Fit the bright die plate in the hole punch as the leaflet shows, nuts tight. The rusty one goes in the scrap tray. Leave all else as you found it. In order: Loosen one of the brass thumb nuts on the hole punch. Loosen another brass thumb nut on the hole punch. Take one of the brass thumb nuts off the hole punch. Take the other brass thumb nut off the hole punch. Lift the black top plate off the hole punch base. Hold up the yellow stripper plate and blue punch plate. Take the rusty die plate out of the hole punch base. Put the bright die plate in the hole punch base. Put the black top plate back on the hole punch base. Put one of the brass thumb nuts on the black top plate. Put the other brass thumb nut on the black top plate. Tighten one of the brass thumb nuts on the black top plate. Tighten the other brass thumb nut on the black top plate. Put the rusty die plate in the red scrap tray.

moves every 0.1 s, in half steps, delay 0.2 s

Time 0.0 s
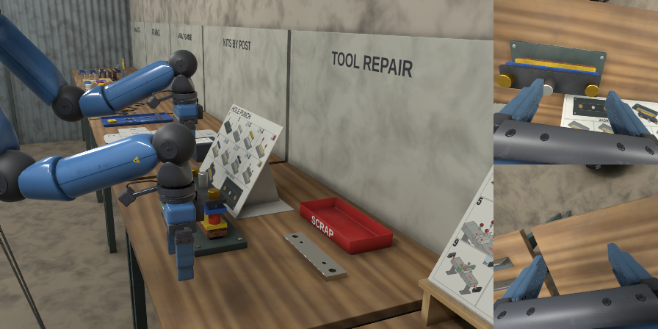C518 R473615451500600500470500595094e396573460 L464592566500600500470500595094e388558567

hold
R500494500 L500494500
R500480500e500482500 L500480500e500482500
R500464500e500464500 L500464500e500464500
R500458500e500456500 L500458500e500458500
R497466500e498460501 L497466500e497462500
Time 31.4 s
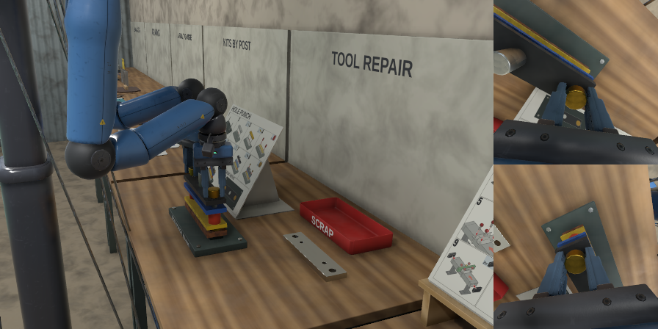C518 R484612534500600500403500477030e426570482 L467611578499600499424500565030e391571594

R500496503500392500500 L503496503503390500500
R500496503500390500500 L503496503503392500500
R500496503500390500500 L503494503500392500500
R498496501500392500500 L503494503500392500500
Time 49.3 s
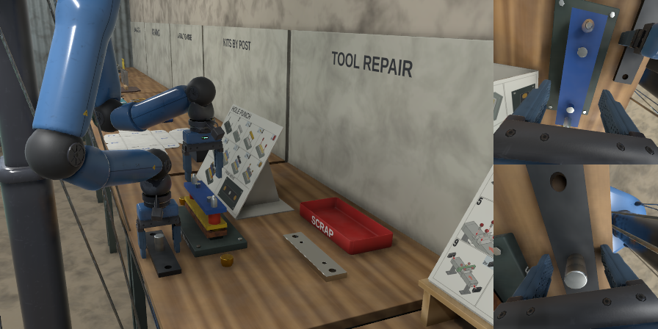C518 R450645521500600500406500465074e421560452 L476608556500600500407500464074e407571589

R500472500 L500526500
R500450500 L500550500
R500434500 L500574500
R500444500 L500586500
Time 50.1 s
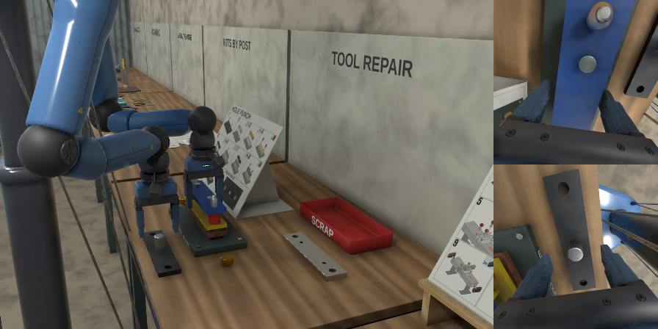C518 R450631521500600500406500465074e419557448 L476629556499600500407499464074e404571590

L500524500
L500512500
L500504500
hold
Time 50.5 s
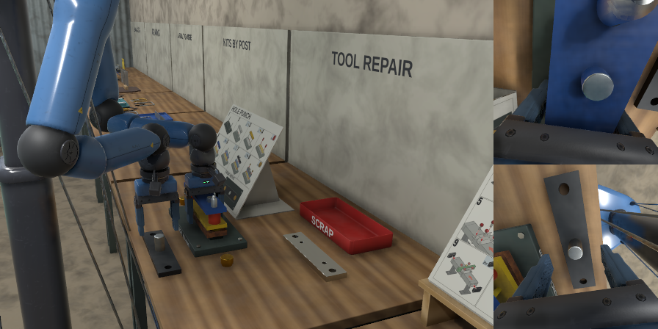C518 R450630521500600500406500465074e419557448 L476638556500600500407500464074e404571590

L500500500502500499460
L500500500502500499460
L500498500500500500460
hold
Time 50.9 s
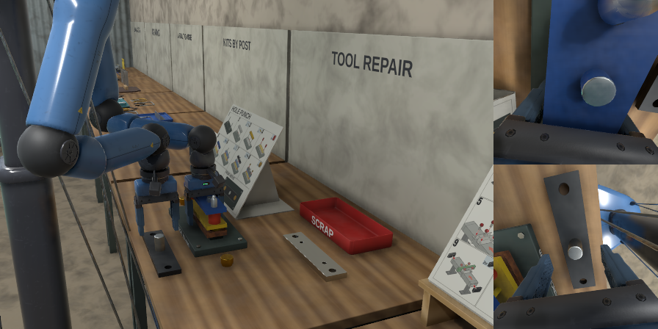C518 R450630521500600500406500465074e419557448 L476639556500600501407500464074e404571590

hold
L500500500500500500460
L500500500500500500490
L500500500500500500490
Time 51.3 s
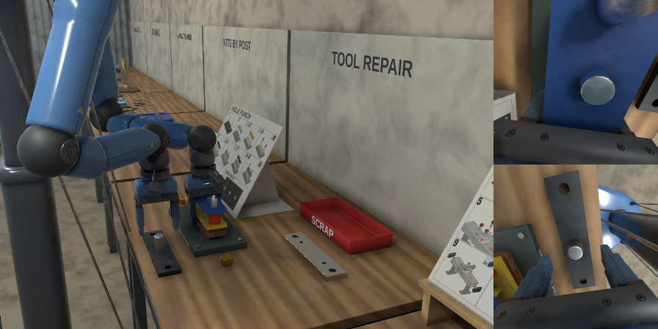C518 R450630521500600500406500465074e419557448 L476639555500600500407500464058e404571590

L500500500500500500490
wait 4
L500486500
L500468500
L502442499
L502424499
L502408499
L502410499
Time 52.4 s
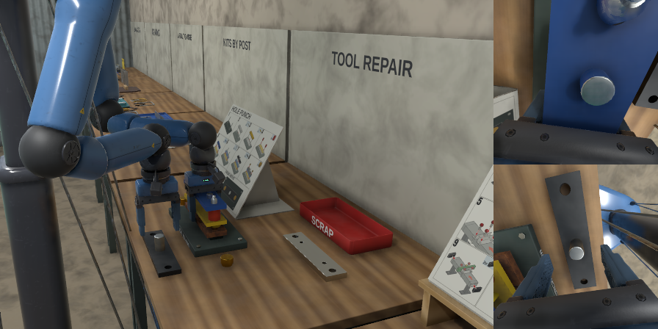C518 R451630521500600500406500465074e420558448 L476635556499600500407500464058e404571590

L502418499
L500426500
R500500500 L494424505
L482426510
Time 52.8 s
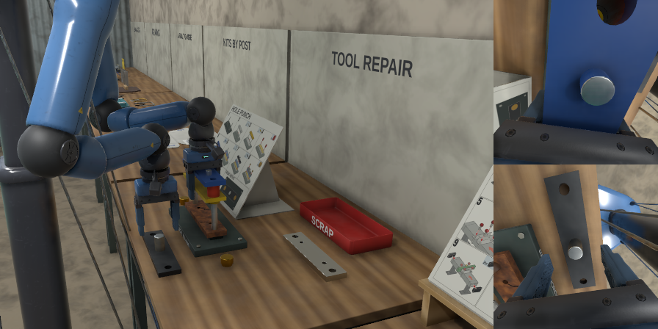C518 R450630521500600500406500465074e419557448 L476619556500600500407500464058e404571590

L456444525
R496498498 L432468543
R497484500 L416482555
R497466503 L410486558
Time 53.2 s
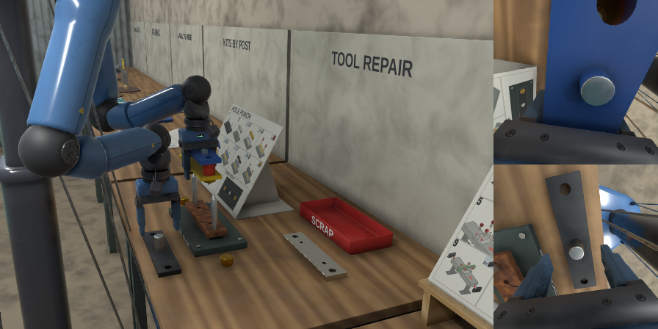C518 R451630521500600500406500465074e419557448 L471606559500600500407500464058e402571592

R499442506 L410488558
R507420512 L413490558
R523418528 L415494557
R536428548 L415502554
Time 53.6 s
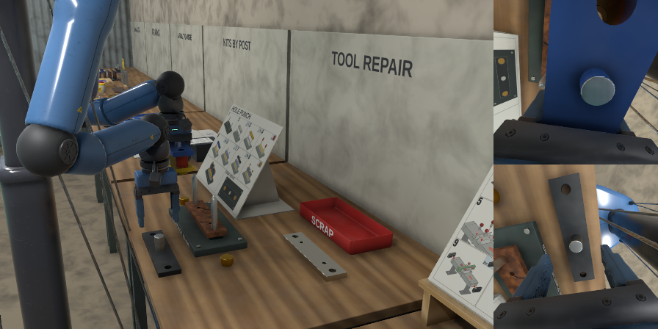C518 R451622522500600500406500465074e419557448 L452606572500600499407500464058e381569600

R546450566 L422524550
R553474578 L436548545
R559490581 L457570530
R560498580 L477582516
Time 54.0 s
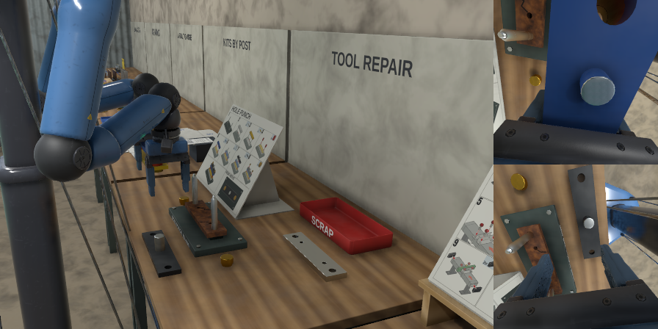C518 R458607532500600500406500465074e422564462 L434610584500600499407500464058e357560604

R556500575 L491586505
R549502566 L499580498
R533508543 L502554499
R515512521 L502528499
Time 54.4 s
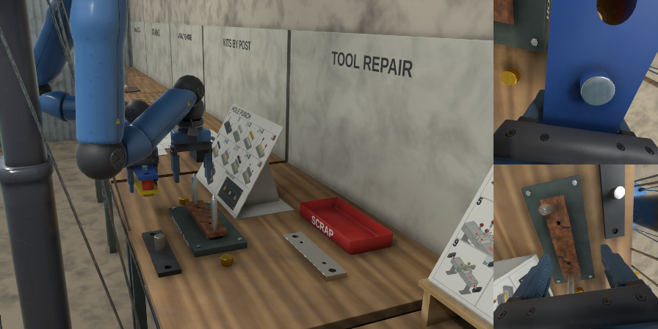C518 R471606550500600500406500465074e433570483 L427630588500600500407500464058e350556601

R504508507 L499504498
hold
hold
hold
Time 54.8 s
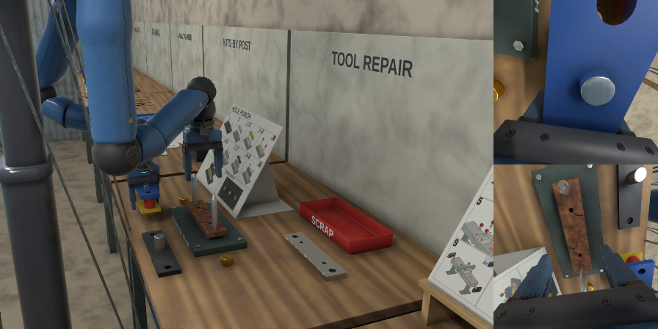C518 R476608557500600500406500465074e437571490 L427641588500600500407500464058e352558601

hold
hold
L502488499
hold
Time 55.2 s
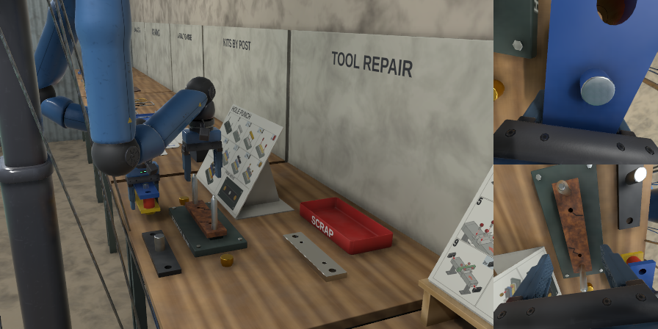C518 R476608556500600500406500465074e437571490 L427641588500600500407500464058e352558601

hold
hold
R500512497
R499528498
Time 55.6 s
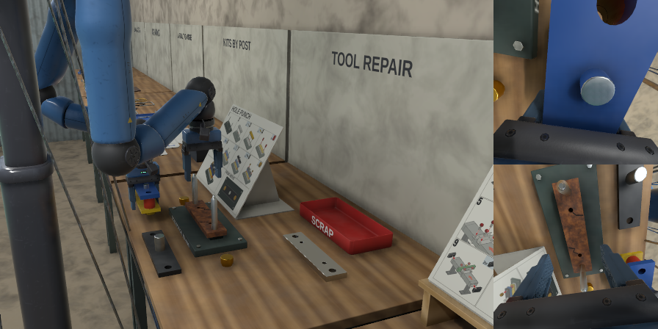C518 R475608556500600500406500465074e437571490 L428641588500600500407500464058e352558601

R499548498
R500566500
R500580500
R499584498
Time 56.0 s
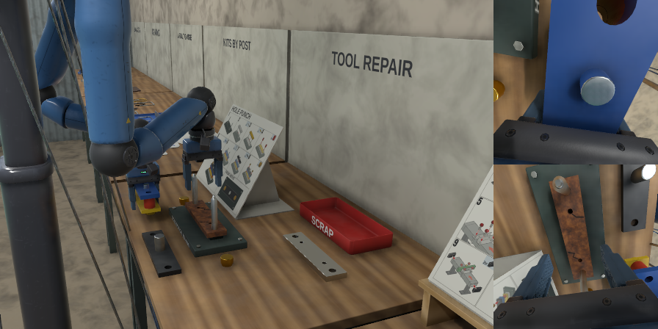C518 R476616556500600500406500465074e436571489 L428641588500600500407500464058e352558601

R497572497
R499556498
R500540500
R500524500
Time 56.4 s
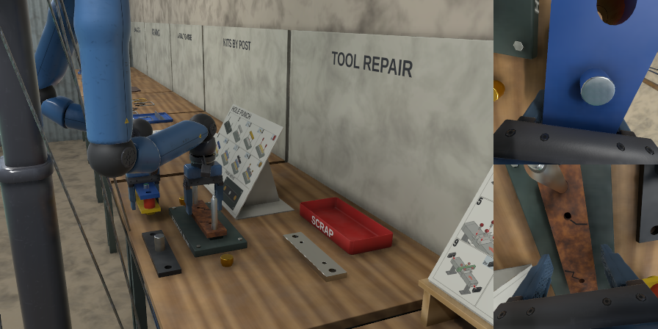C518 R475633556500600500406500465074e435571487 L428641588500600500407500464058e352558601

R500510497
hold
R499500498
R499500498500500500460
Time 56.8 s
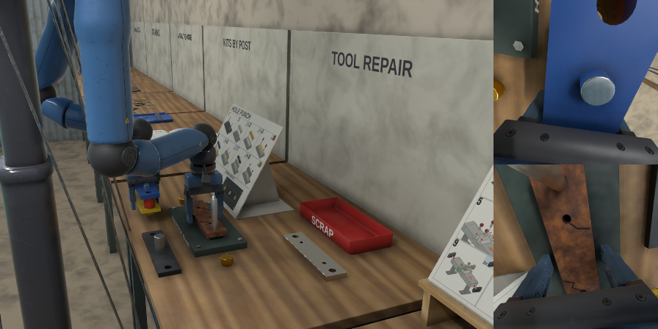C518 R476638556500600500406500465074e435571488 L428641588500600500407500464058e352558601

R499500498500500500460
R499500498500500500460
R499498498500500500460
R499498498500500500460
R500498500500500500490
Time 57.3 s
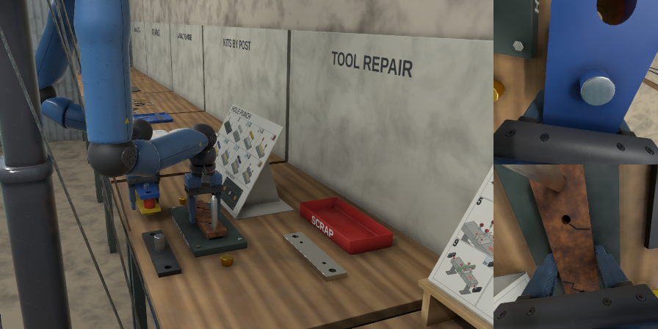C518 R475638556500600500406500465054e435571488 L428641588500600500407500464058e352558601

R500498500500500500490
R500498500500500500490
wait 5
R500482500
R500464500
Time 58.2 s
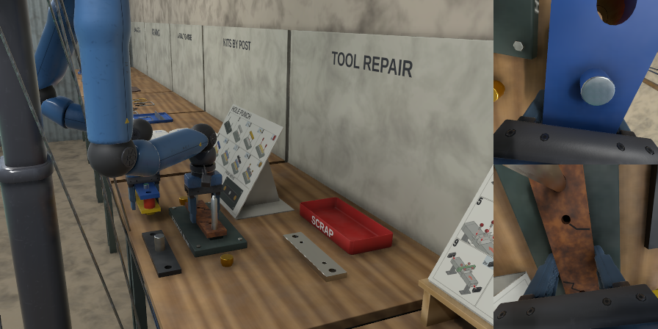C518 R475638556500600500406500465054e435571488 L428641588500600500407500464058e352558601

R500444500
R499426498
R499420498
R500424500
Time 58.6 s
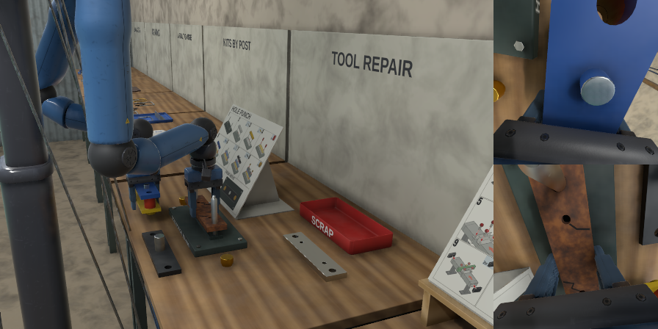C518 R476632556499600499406499465054e435571487 L428641588500600500407500464058e352558601

R498430501
R500430500
R503432495
R510438487
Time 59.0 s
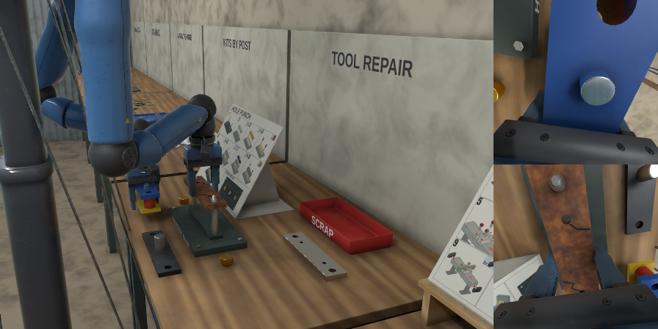C518 R475617556500600499406500465054e436571488 L428641588500600500407500464058e352558601

R528458464
R547478441
R560490422
R565492416
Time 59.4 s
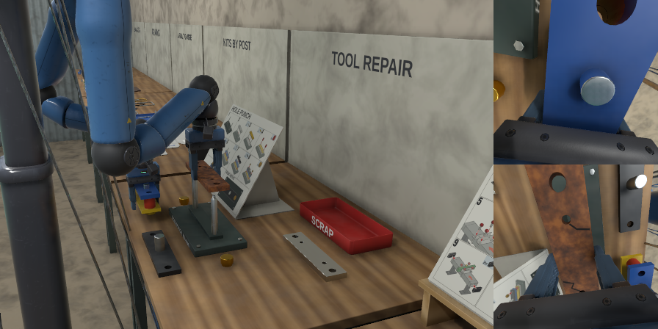C518 R479606553500600500406500465054e436571489 L428641588500600500407500464058e352558601

R567494414
R568494416
R568492416
R568492416
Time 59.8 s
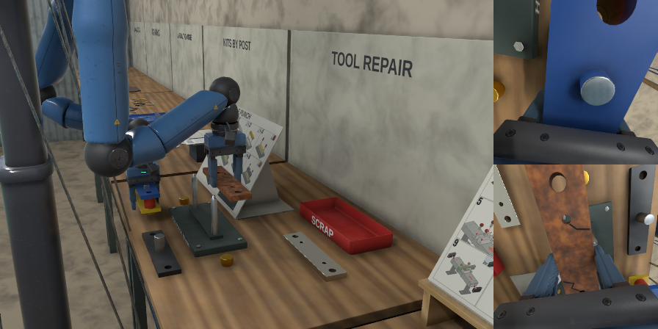C518 R493606535499600500406499465054e433571488 L428641588500600500407500464058e352558601

R568494416
R567500417
R562518421
R557540428
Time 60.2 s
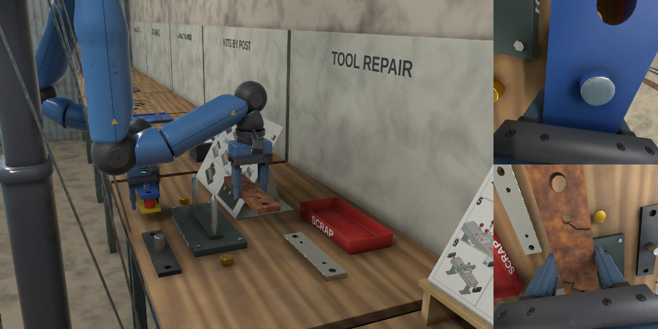C518 R509606517499600500406499465054e437571492 L428641588500600500407500464058e352558601

R542564447
R525584467
R509594485
R500592497
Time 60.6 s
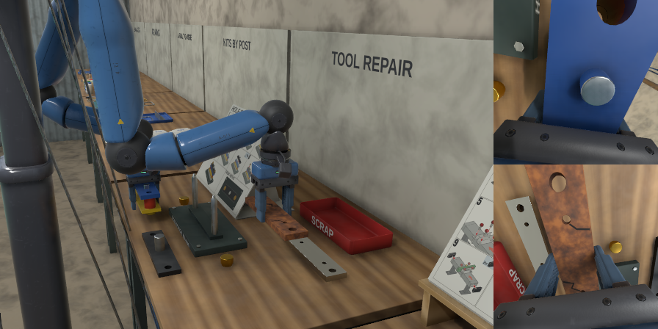C518 R521616502499600500406499465054e443571493 L428641588500600500407500464058e352558601

R498578501
R498560501
R500538500
R497522500
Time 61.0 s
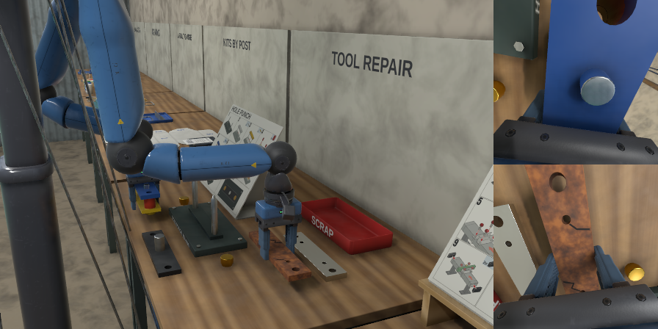C518 R522638500499600500406499465054e443571493 L428641588500600500407500464058e352558601

R497506500
hold
hold
R497500500500500500518
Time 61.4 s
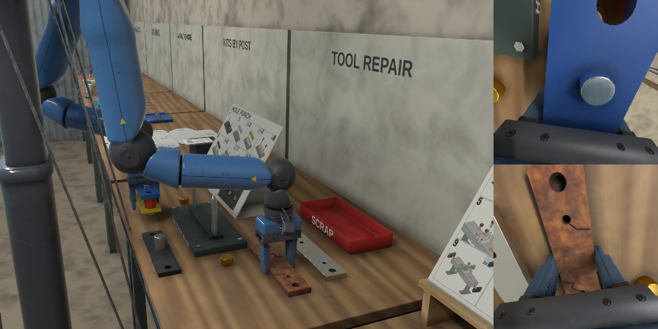C518 R523645500500600500406500465054e444571493 L428641588500600500407500464058e352558601

L499486498
hold
hold
hold
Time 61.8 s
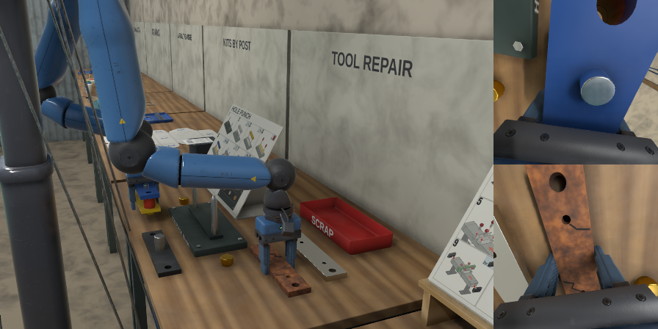C518 R522645500500600500406500465058e444571493 L428641588500600500407500464058e353558601

hold
R499492498
R499478498
R504456502500500500506
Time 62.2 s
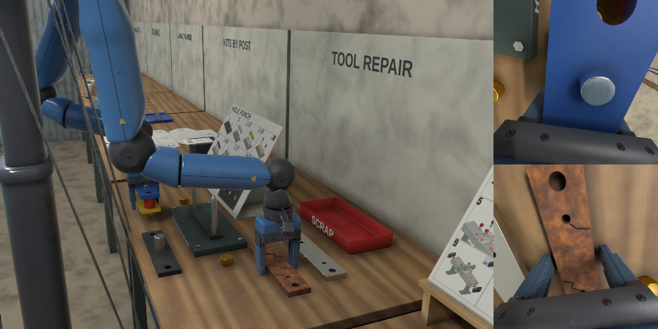C518 R522645500500600500406500465072e444571493 L428641588500600500407500464058e353558601

R511430507
R528428518
R553448537
R572470547500502500500
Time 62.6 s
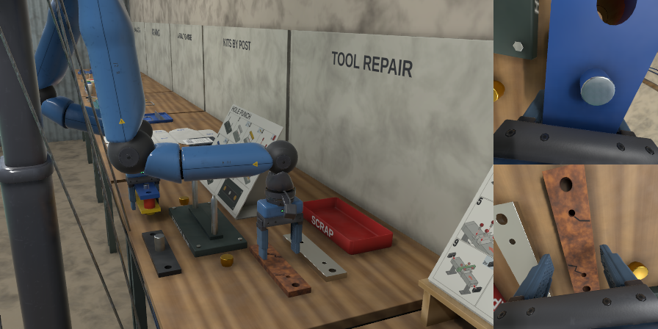C518 R524634501500600500406500465072e444571493 L428641588500600500407500464058e353558601

R580490551
R568498545501502502500
R545498530
R523498515
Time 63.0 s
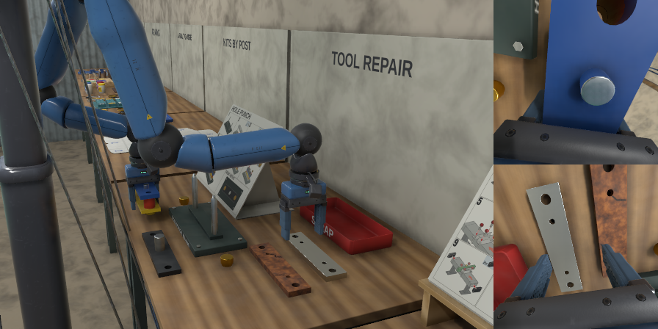C518 R540628512500600499406500466078e459568496 L428641588500600500407500464058e353558601

R507498505
hold
R499498498
hold
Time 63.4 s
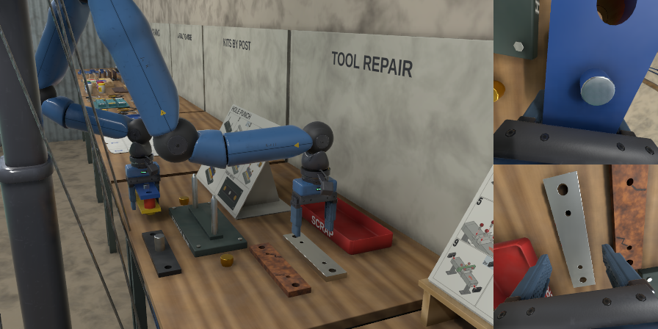C518 R545628515499600500406499467078e467566498 L428641588500600500407500464058e353558601

hold
R502518499500500500496
R502536499
R501556502502498499500
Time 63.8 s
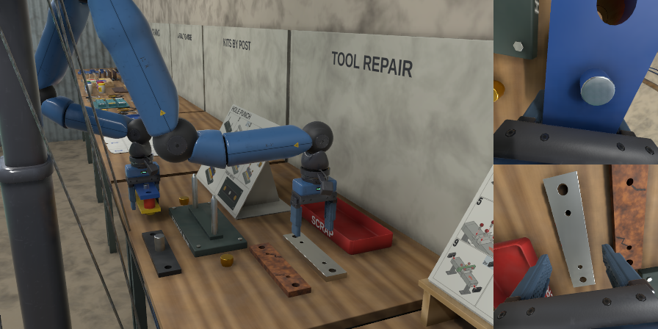C518 R545629515500600500406500467078e467566498 L428641588500600500407500464058e353558601

R501568502
R502558499499498498500
R502538499
R500518500
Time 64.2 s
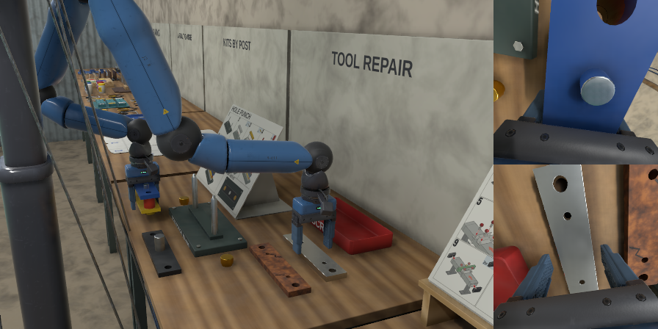C518 R545642515500600500406500466074e469566499 L428641588500600500407500464058e353558601

hold
hold
R499498498500500500460
R499500498500500500460
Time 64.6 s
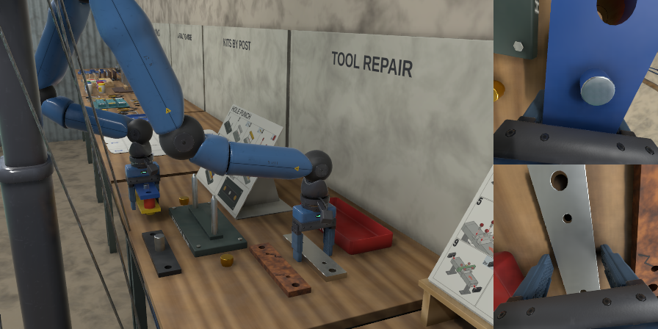C518 R545645516500600500406500465074e470565499 L428641588500600500407500464058e353558601

R499500498500500500460
hold
R499500498502500499460
R502500499502500499490
R502500499500500500490
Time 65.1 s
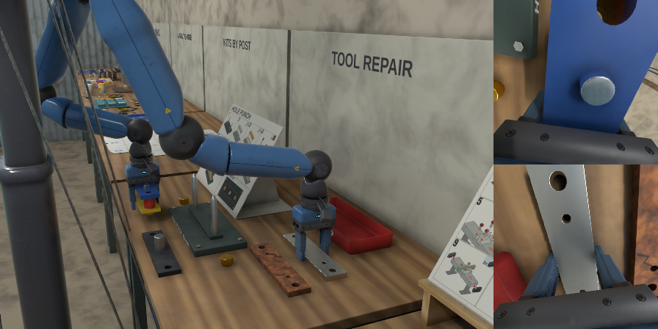C518 R545645515500600499406500465054e470565499 L428641588500600500407500464058e353558601

R502500499502500499490
hold
hold
hold
hold
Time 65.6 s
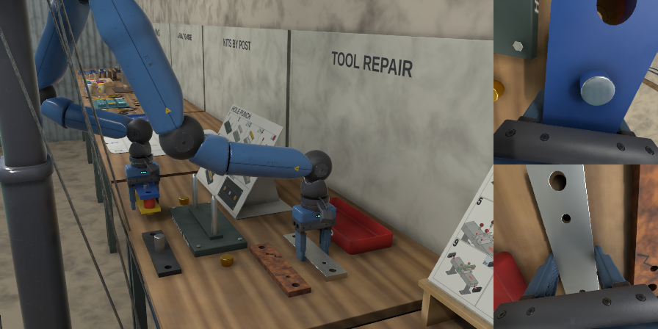C518 R545645515500600500406500465054e470565499 L428641588500600500407500464058e353558601

R500482500
R500462500
R504424499
R500388500
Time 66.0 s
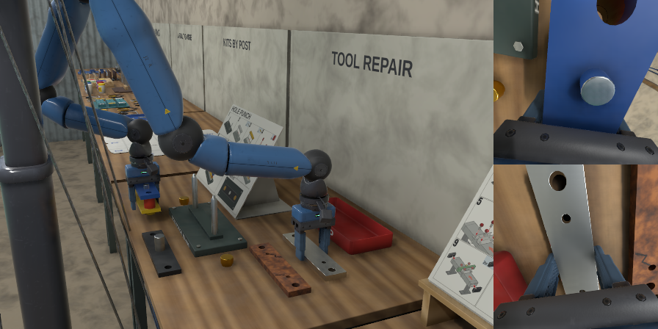C518 R545644515500600500406500465054e469565499 L428641588500600500407500464058e352558601

R494376502
R487380506
R470392517
R452406529
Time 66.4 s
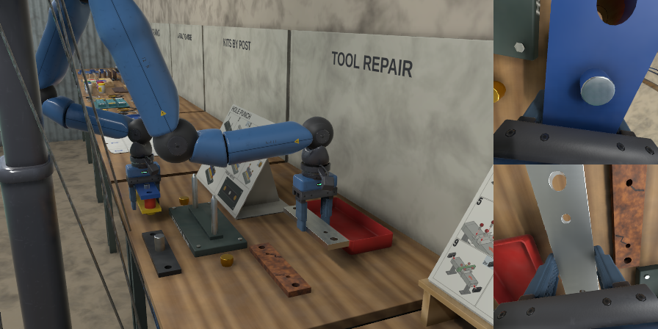C518 R545623516500600500406500465054e466566498 L428641588500600500407500464058e353558601

R429434540
R413460548
R404478553
R403486556
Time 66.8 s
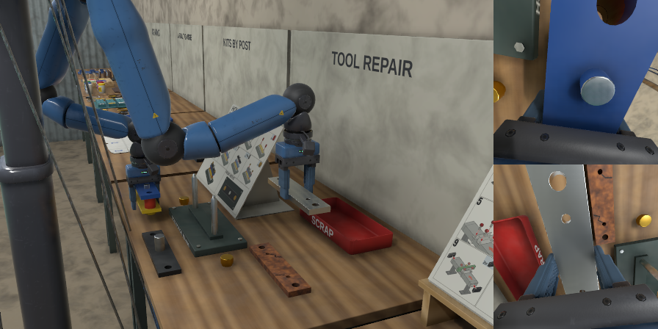C518 R532607523500600500406500465054e460568499 L428641588500600500407500464058e353558601

R403490556
R405490554
R404492553
R404492553
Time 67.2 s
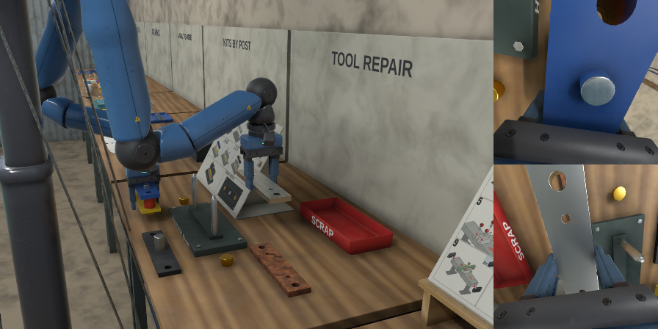C518 R511606535500600500406500465054e447571497 L428641588500600500407500464058e353558601

R403492556
R403490556
R410490551
R420494544
